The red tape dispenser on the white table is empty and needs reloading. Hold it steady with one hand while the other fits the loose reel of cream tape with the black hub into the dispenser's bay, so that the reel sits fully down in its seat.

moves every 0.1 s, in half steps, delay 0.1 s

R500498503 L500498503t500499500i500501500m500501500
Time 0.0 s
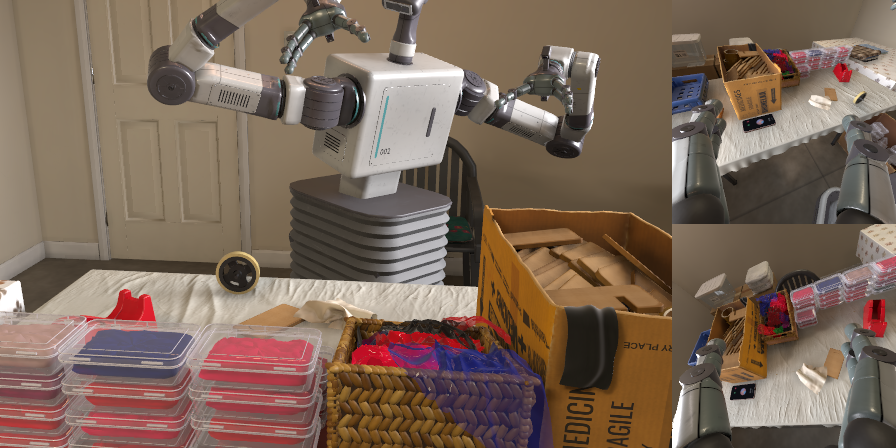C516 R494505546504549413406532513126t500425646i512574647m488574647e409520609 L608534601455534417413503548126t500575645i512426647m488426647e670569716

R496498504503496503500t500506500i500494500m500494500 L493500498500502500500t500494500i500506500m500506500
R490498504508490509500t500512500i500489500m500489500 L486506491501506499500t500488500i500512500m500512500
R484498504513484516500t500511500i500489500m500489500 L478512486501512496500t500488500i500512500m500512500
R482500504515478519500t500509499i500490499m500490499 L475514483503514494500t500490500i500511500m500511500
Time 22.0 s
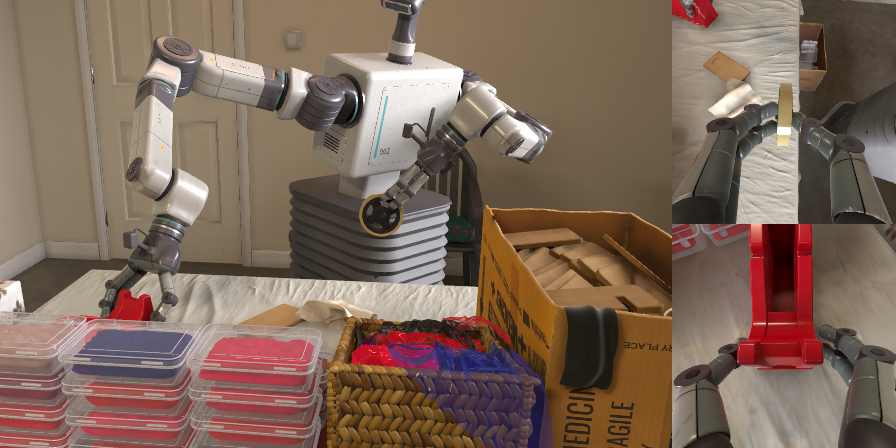C516 R414614495472578444411500546076t500453646i512546647m488547647e412515604 L527576558433574508511500599012t500515645i512487646m488487647e613556632

Ri500495500m500496500
Rt500504500i500495500m500496500
Rt500504500i500495500m500496500
Rt500504500i500495500m500495500
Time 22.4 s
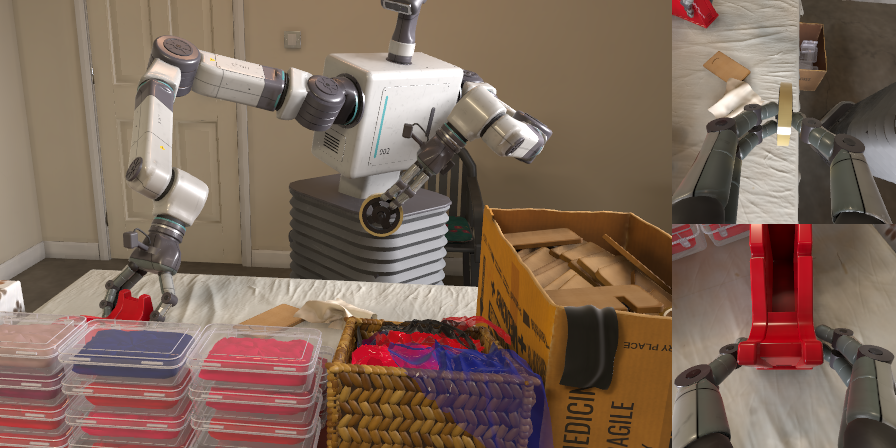C516 R414614495472578444411500546069t500455646i512541647m488542647e412515604 L527576558433574508511500599012t500515645i512487646m488487647e613556632

Rt500504500i500495500m500495500
Rt500505500i500499500m500495500
Rt500505499i500496499m500496499
Rt500518497i500487498m500487498
Rt500529493i500478495m500478495
Rt500531492i500475495m500476495
Rt500532491i500474494m500474494
Re506498489
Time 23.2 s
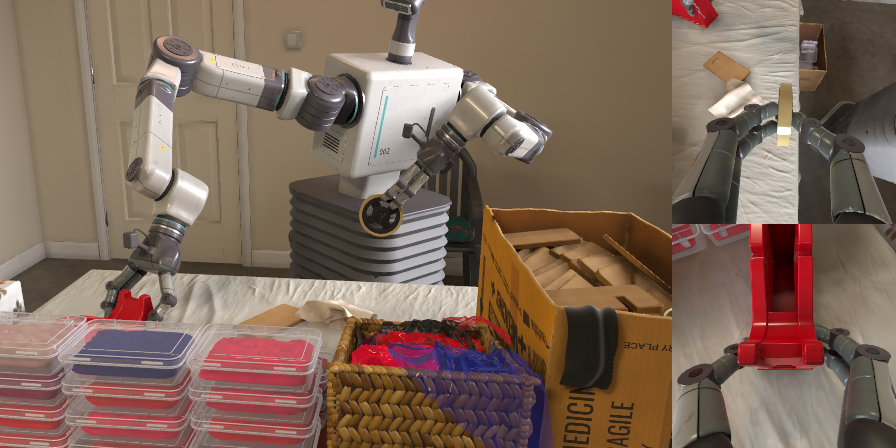C516 R414614495472578444411500546061t500460645i512537646m488538646e412515604 L527576558433574508511500599012t500515645i512487646m488487647e613556632

Re510490485
Re512486480
R501494504e510486482
R504494513500496500500e507486493
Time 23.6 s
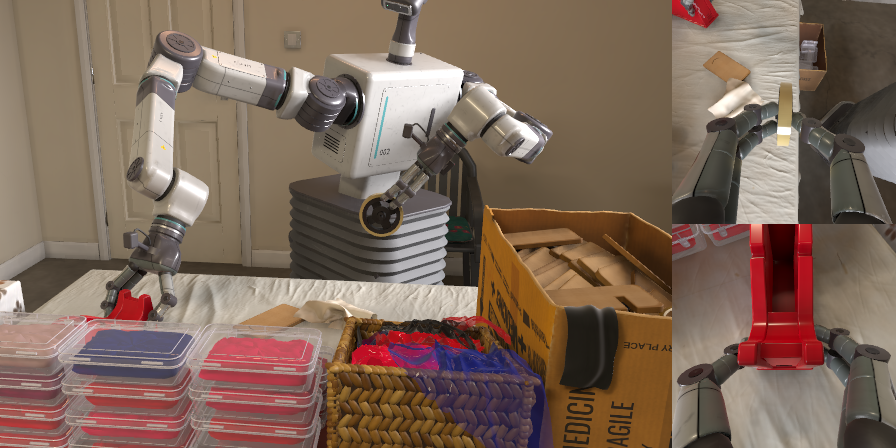C516 R414614495472578445411500546061t500460645i512538646m488538646e413512603 L527576557433574508511500599012t500515645i512487646m488487647e613557632

R508494528500492500500
R514494545500484500500
R518494555500480500500 Lm500515493
R519494565500474500500
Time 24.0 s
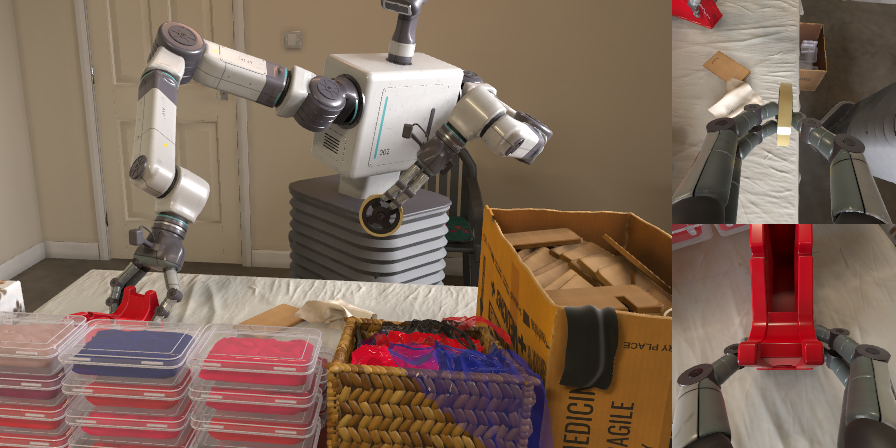C516 R415614500476578443408500539061t500460645i512538646m488538646e414508605 L527576557433574508511500599012t500515645i512487646m488487647e613557632

R519494571500470500500
R517496578500466500500
R519496579500464500500
R514496575500466500500
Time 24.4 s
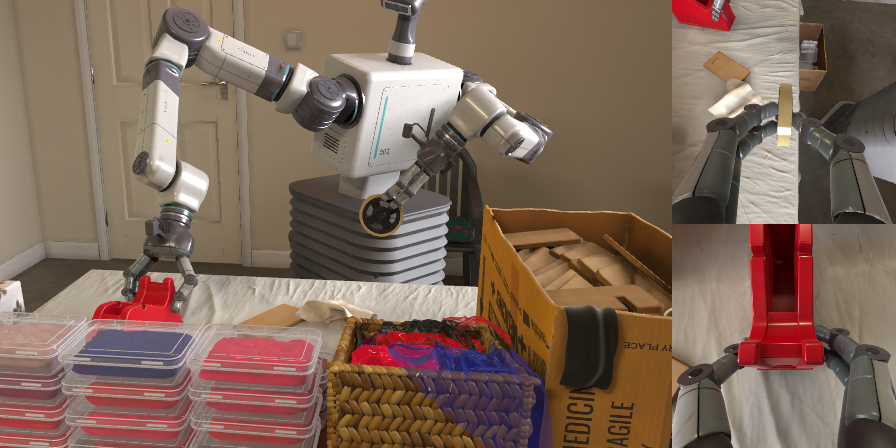C516 R419614514489578439402500518061t500460645i512538646m488538646e415500614 L527576558433574508511500599011t500515645i512487646m488487646e613557632

R510496565500470500500
R508496560500470500500
R512496564500466500500
R509494569500464500500
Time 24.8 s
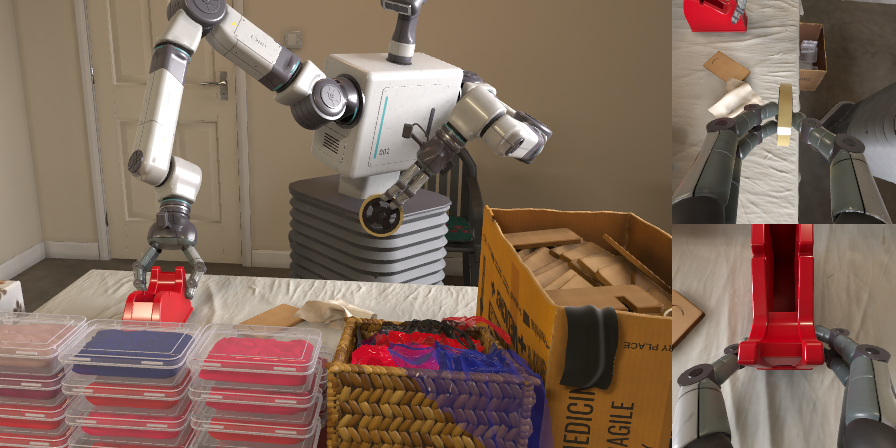C516 R421614527502578438400500496061t500460645i512538646m488538646e425486609 L527576557433574508511500599011t500515645i512487646m488487646e613557632

R505494568500462500500
R501496564501462501500
R501496558501462501500
R501494555503464500500
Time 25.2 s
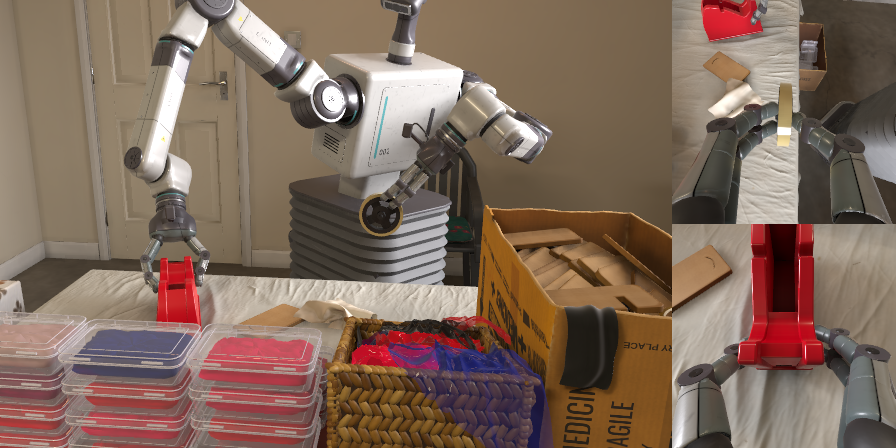C516 R422614540518578440404500471061t500460645i512538646m488538646e430481607 L527576558433574508511500599011t500515645i512487646m488487646e613557632

R502494554501462499500
R501494552500462500500
R501494547500462500500
R501494544500462500500
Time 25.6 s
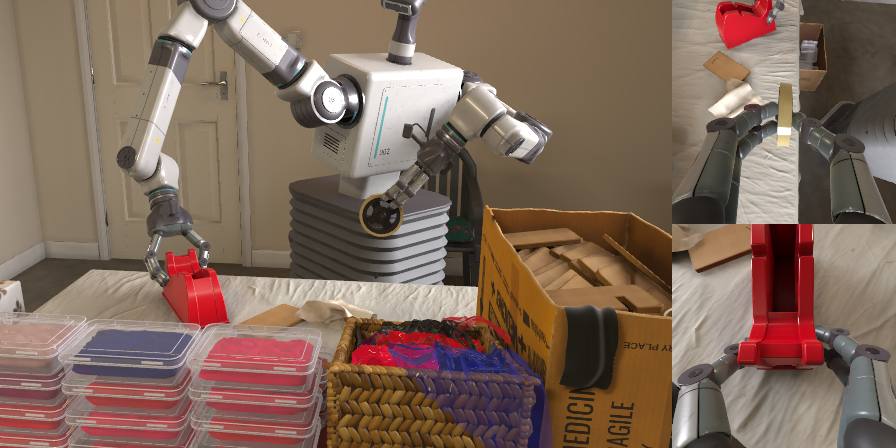C516 R423614550533578447415500448061t500460645i512538646m488538646e432480606 L527576557433574508511500599011t500515645i512487646m488487646e613557632

R504496538500464500500
R504494535500466500500
R507494533500468500500
R508494528500470500500e505508476
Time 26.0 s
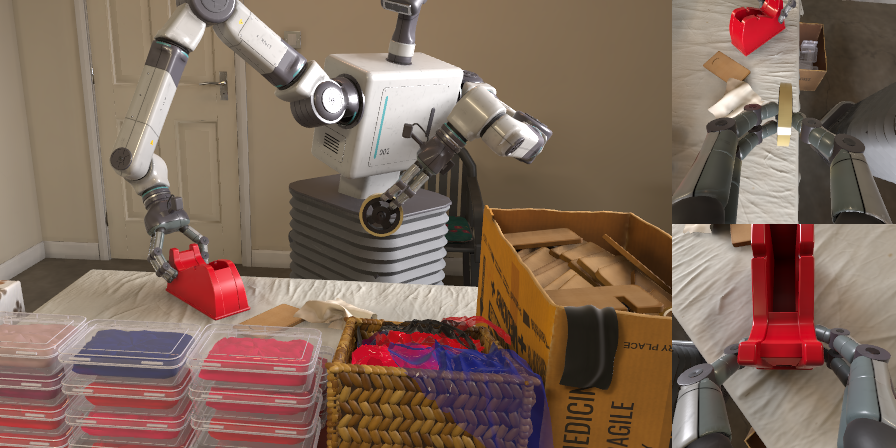C516 R424614558545578458432500427061t500460645i512538646m488538646e431482603 L527576557433574508511500599011t500515645i512487646m488487646e613557632

R508494523500474500500e509508469
R510494519500476500500e509506472
R510494516500478500500e506506477
R510494513500482500500e506506480
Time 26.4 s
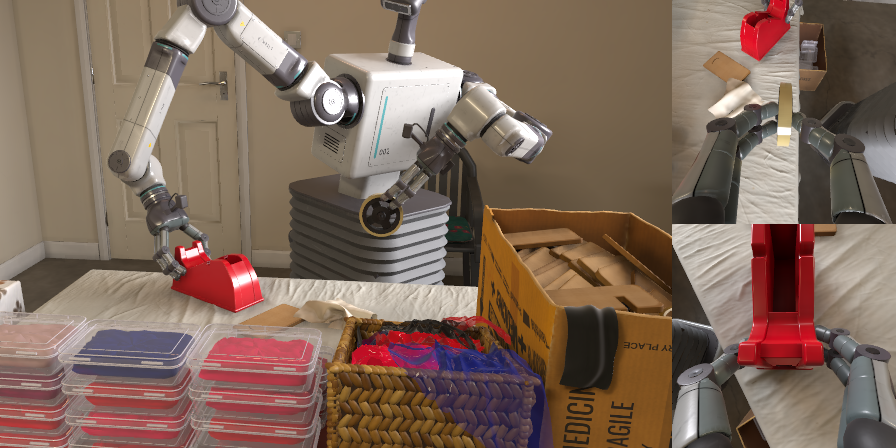C516 R426614562551579465443500418061t500460645i512538646m488538646e433482600 L527576557433574508511500599011t500515645i512487646m488487646e613557632

R506494509e504506485
hold
hold
R506494506500490500500
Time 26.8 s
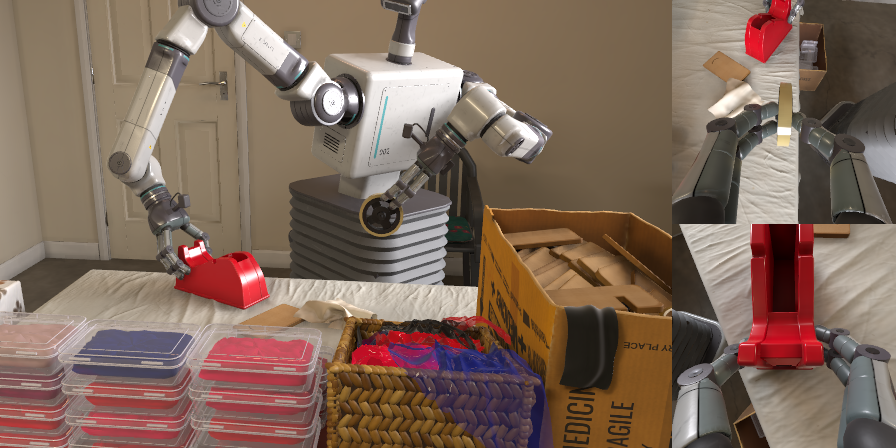C516 R426614563553579468447500415061t500460645i512538646m488538646e434482598 L527576557433574508511500599011t500515645i512487646m488487646e613557632

R513494510500482500500e509506477
R521496513500476500500e516506468
R528496515500472500500e516506471
R545494515500466500500e520502472
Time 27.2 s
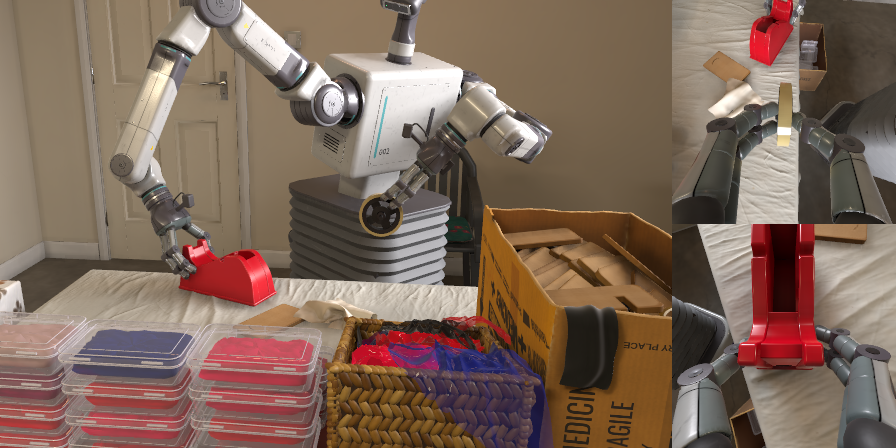C516 R429614564556579474457500410061t500460645i512538646m488539646e436483595 L527576557433574508511500599011t500515645i512487646m488487646e613556632

R562494515500464500500e533498462
R582496510500466500500e537492464
R590494504500470500500e536488476
R599494501499474499500
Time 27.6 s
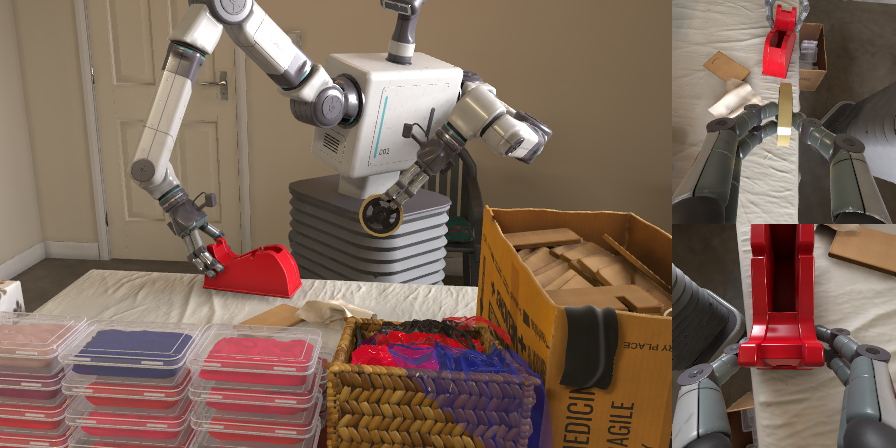C516 R442614566560579487478500402061t500460645i512538646m488539646e442481589 L527576557433574508511500599011t500515645i512487646m488487646e613556632

R596494499499480499500
R596494496501486499500
R595494494501490499500
R595494494500494500500
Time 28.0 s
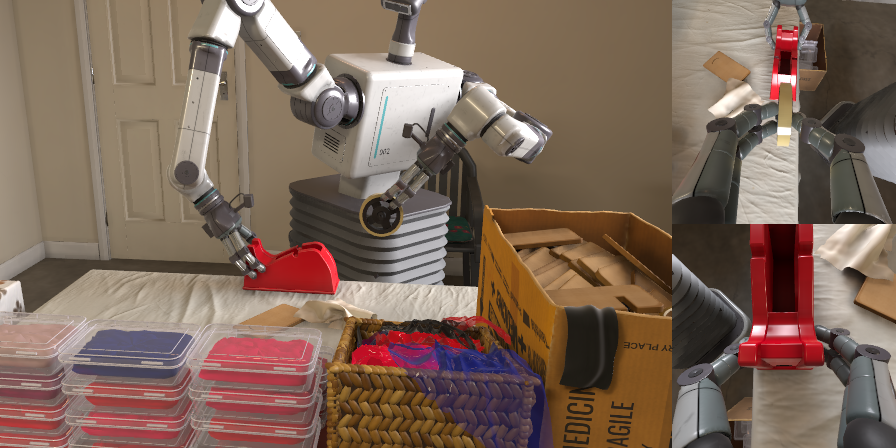C516 R461614565561579495491501400061t500460645i512538646m488538646e448478587 L527576558433574508511500599011t500515645i512487646m488487646e613557632

R595494494499494499500
R591494493e511496497 L499500504
R579494493e504498499 L496504504
R572494494e506500494 L491506506
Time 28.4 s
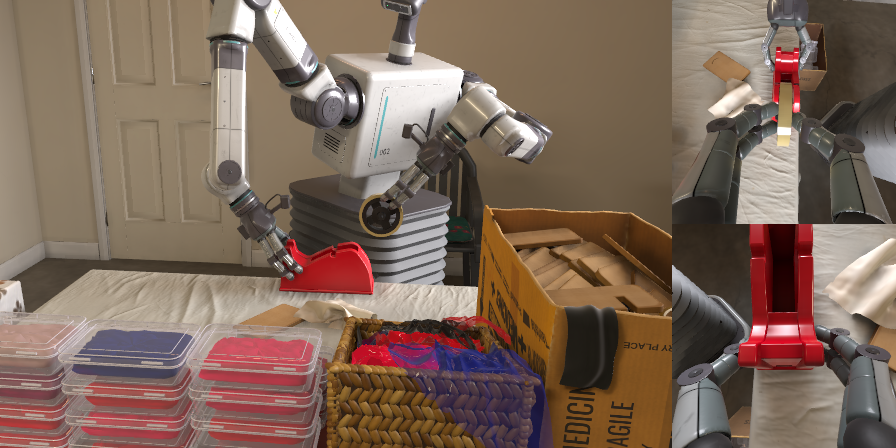C516 R482614564562579497494500400061t500460645i512538646m488538646e452475587 L527577558433574508511500599011t500515645i512487646m488487646e613557632

R565494495e509502492 L489504505
R555494497e509502489 L490506507499502501500
R548494498e509502489 L491506506
R541494496e506504489 L493504504
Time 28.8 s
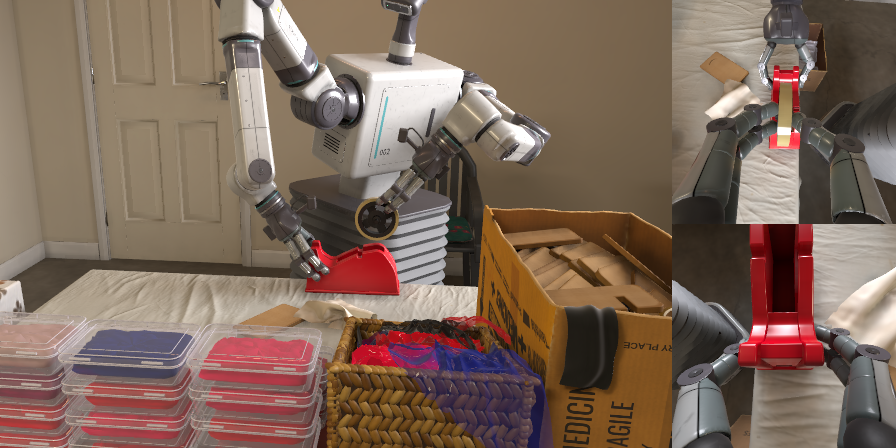C516 R492614562562579497494500400061t500460645i512538646m488538646e453475586 L525579558433574508512500599011t500515645i512487646m488487646e612558632

R533494499 L494504506
R520494500 L497500506
hold
hold
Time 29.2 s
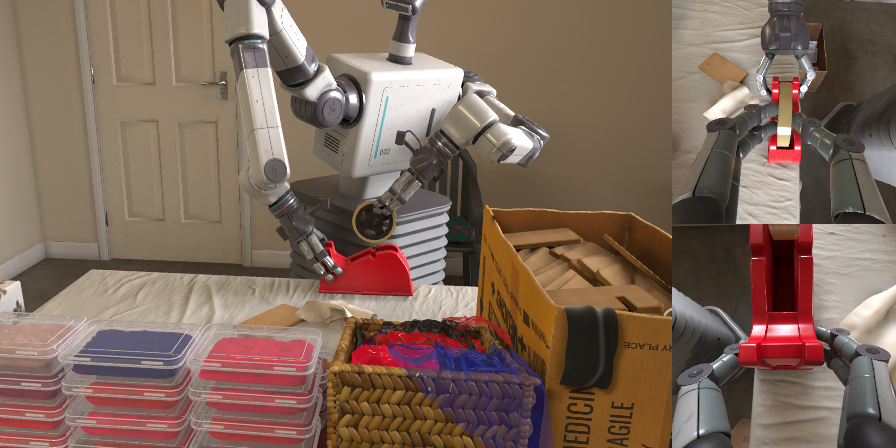C516 R498614562562579497494500400061t500460645i512538646m488538646e454476585 L524580558433573508512500599011t500515645i512487646m488487646e611558632

L500496503
L500498503
L500510508500498500500
L501526513
L503536511500498500500
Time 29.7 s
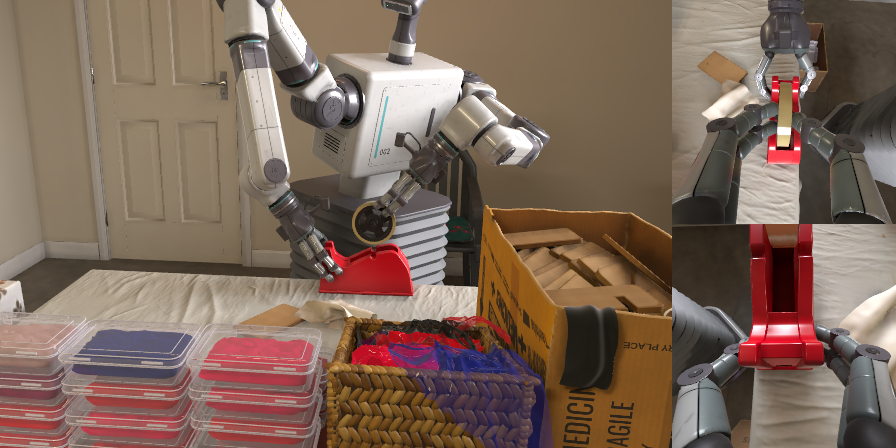C516 R498614562562578497494500400061t500460645i512538646m488538646e454476585 L524582559433574507511500599011t500515645i512487646m488487646e612559632

L501540507
L499538504500498500500
L500532503
L500528503
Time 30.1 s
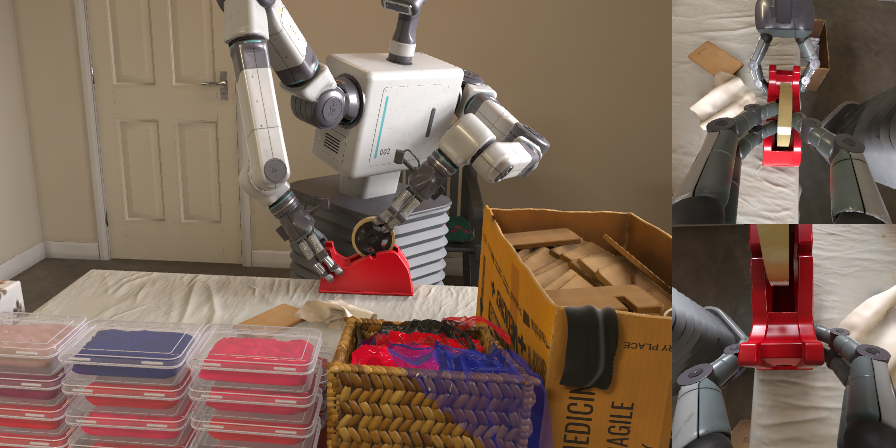C516 R498614562562578497494500400061t500460645i512538646m488538646e454476585 L524591560433573507510500600011t500515645i512487646m488487646e613565634

L501522504
L501516504
L500510503
L500508503
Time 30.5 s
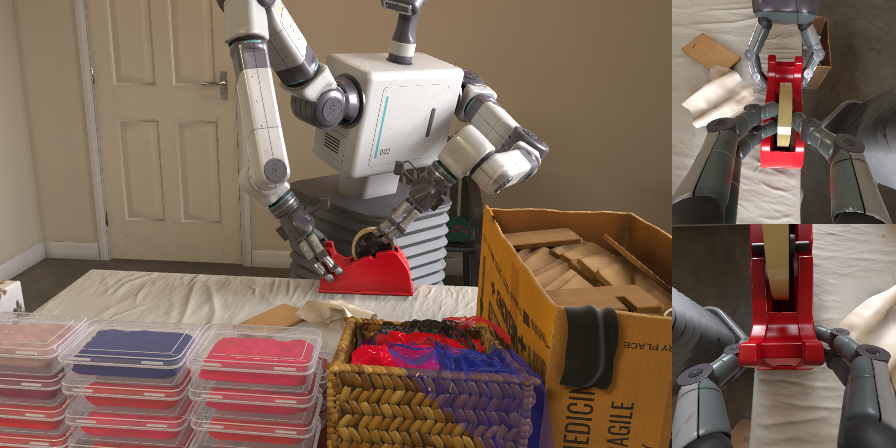C516 R498614562562578497494500400061t500460645i512538646m488538646e454476585 L524595560433574507510500600011t500515645i512487646m488487646e613566635

L500504503
L503506503
L500508503
hold
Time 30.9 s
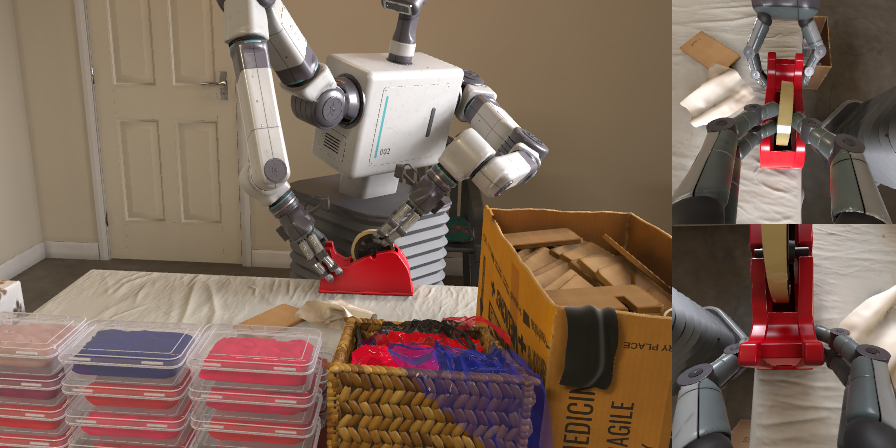C516 R498614562562578497494500400061t500460645i512538646m488538646e454476585 L524596560432573507510500599011t500515645i512487646m488486646e613567635

hold
hold
L500500503501498499500
L503496503501496499500i500512495m500517493
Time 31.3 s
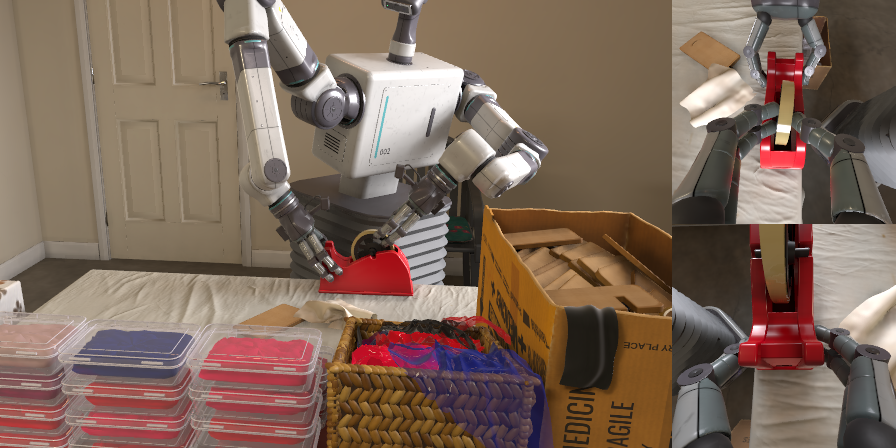C516 R498614562562578497494500400061t500460645i512538646m488538646e454476585 L524596560432573507510500599011t500515645i512488646m488486646e612567635

L503498503503494497500
L504500501504494499500
L503504503
L503506503
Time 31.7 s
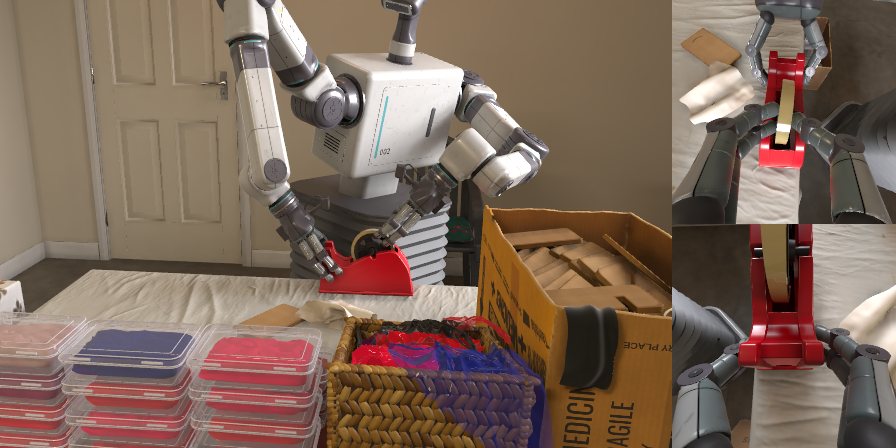C516 R498614562562578497494500400061t500460645i512538646m488538646e454476585 L524596559432573506507498600011t500515645i512488646m488486647e613567635

hold
L500506503
hold
hold
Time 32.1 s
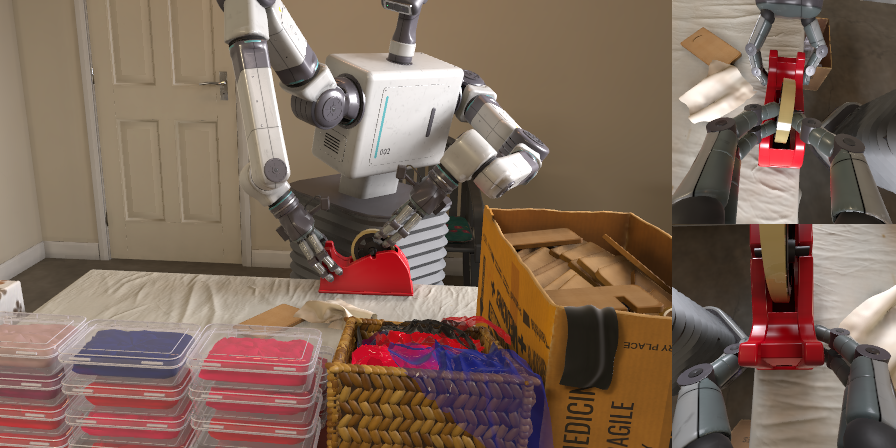C516 R498614562562578497494500400061t500460645i512538646m488538646e454476585 L525597559432573506507498600011t500515645i512488645m488485647e613567635

L499498501500496492500
L497492503502494484500
L497490503503494480500
L499492504503494483500
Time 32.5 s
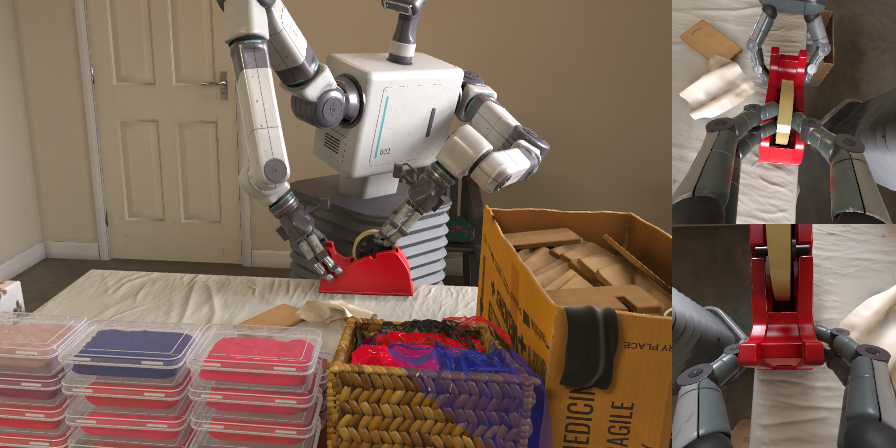C516 R498614562562578497494500400061t500460645i512538646m488538646e454476585 L524596559437577505505497600011t500515645i512487646m488486647e613565635

L500494503502496490500
L501500504501498496500
L503502503
L503502503
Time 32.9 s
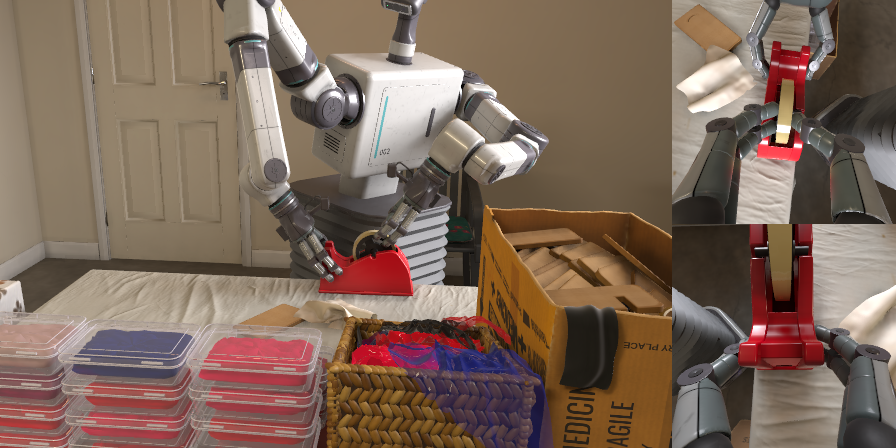C516 R498614562562578497494500400061t500460645i512538646m488538646e454476585 L524596559442581505502495600011t500515645i512487646m488486647e612562633

L500502503
L500502503
hold
hold
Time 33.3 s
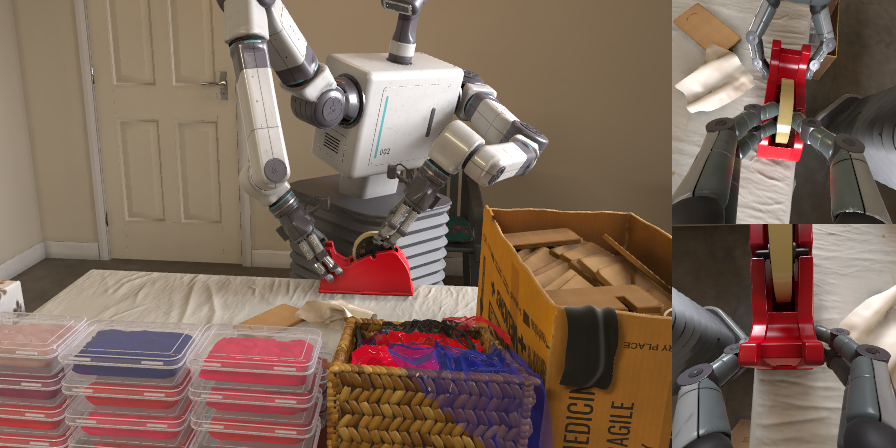C516 R498614562562578497494500400061t500460645i512538646m488538646e454476585 L524597559442581505502495600011t500515645i512487646m488486647e612562633

Lt500491497i500506499m500509497
Lt500499500i500500501m500501500
Lt500501500i500499500m500499500
Lt500501500i500499500m500498500
L500500503t500502499i500498499m500498499
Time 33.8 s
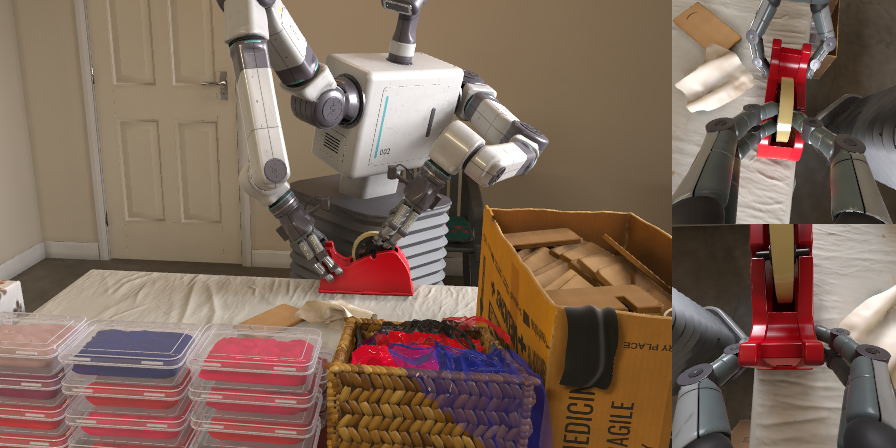C516 R498614562562578497494500400061t500460645i512538646m488538646e454476585 L524597559442581505502495600015t500517645i512486646m488484647e612562633

Lt500502500i500497500m500497500
Lt500507500i500493500m500493500
Li500493500m500492500
Lt500504500m500492500
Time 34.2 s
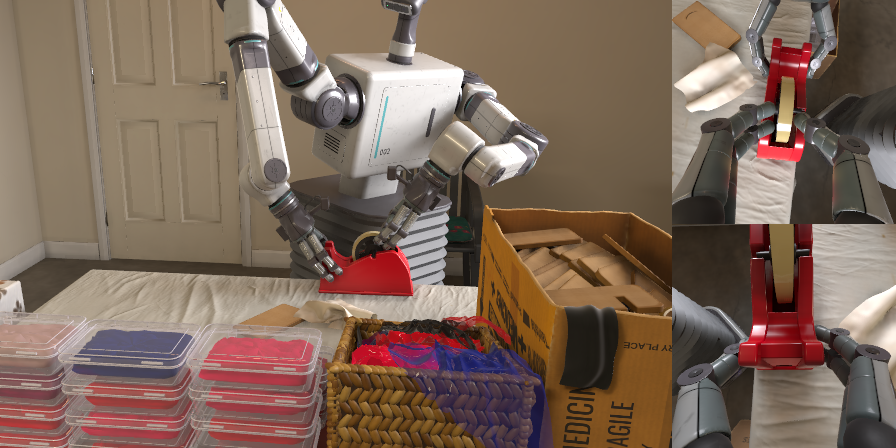C516 R498614562562578497494500400061t500460645i512538646m488538646e454476585 L524597559442581505502495600023t500521645i512481646m488481647e612562633

Li500497500m500494500
L506488503
L516472502m500497500
L524454502m500500501
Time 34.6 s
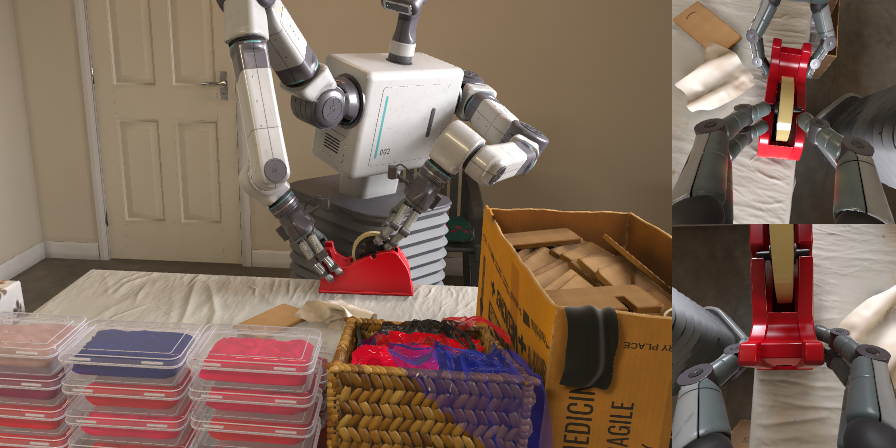C516 R498614562562578497494500400061t500460645i512538646m488538646e454476585 L525596559442581505502495600031t500524645i512478646m488475646e612562633

L530444502m500502500
R491494503 L533436502m500503500
R477494503500502500500 L531436500
R459494504 L530436502
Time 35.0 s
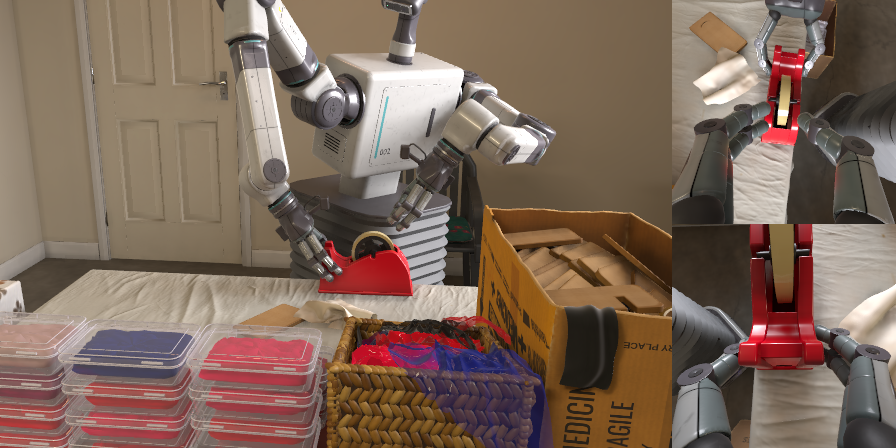C516 R497614562562578497494500400061t500460645i512538646m488538646e454476585 L531585559442581505502495600030t500524645i512477646m488476647e616558633

R442494506 L524442502
R431494509500502500500 L520450503
R416494512 L518456502
R406494513500504500500 L513468502
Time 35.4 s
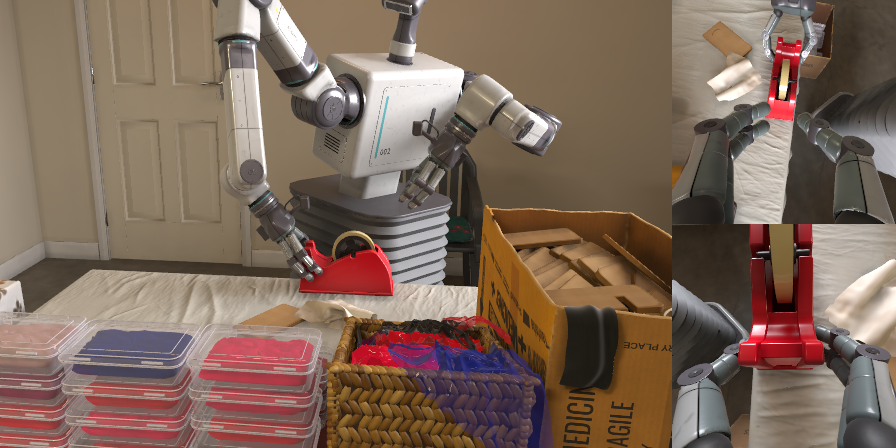C516 R486614563562578496493500400061t500460645i512538646m488538646e452476586 L536574558442581505502495600030t500524645i512477646m488477647e618552633

R401494513 L506484503
R397494514500504503500
R395494513500506503500
R399494511500510500500
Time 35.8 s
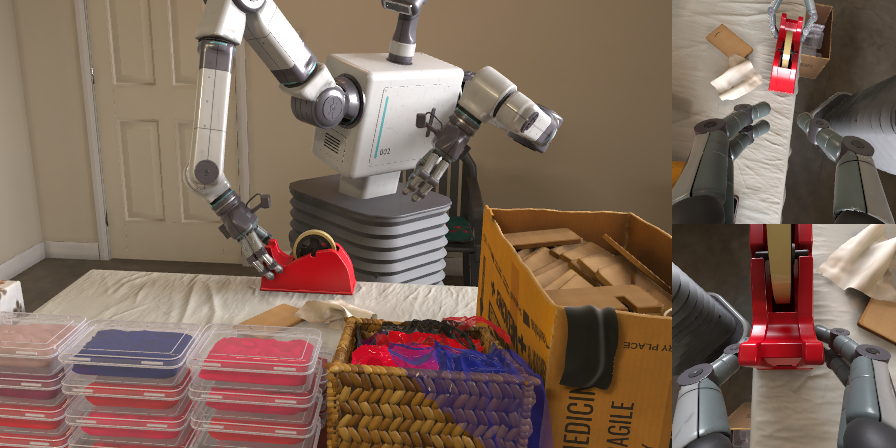C516 R466614565561579494490500400061t500460645i512538646m488538646e448477588 L537572558442581505502495600030t500524645i512477646m488477647e619550632

R398494513500514500500
R399494511500518500500 L500496503
R398494507500524500500
R404494501500530500500
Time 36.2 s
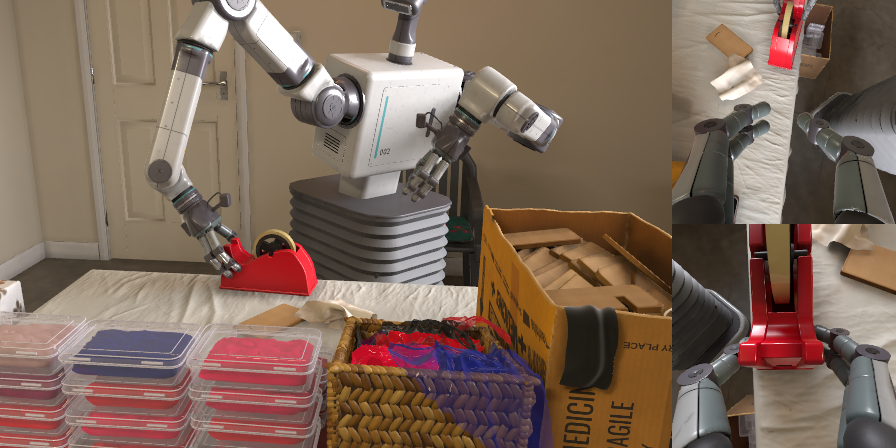C516 R445614566561578488480500402061t500460645i512537646m488538646e443480590 L537572558442581505502495600030t500524645i512477646m488477647e619550632

R417494497499534501500
R436494492499536501500
R451494487501540501500
R465494481500540500500
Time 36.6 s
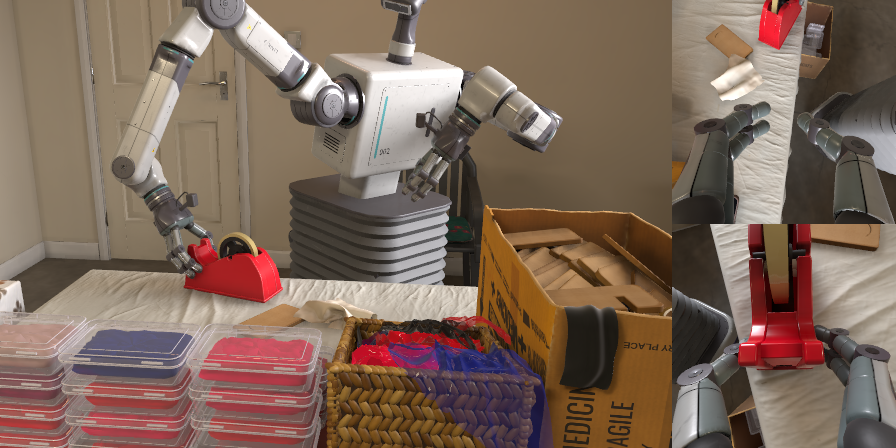C516 R429614565556578474458500409060t500460645i512537646m488538646e437483591 L537572558442581505502495600030t500524645i512477646m488477647e619550632

R473494478500540500500
R482494476500540500500e496494513
R486494472500540500500
R491494467499542501500
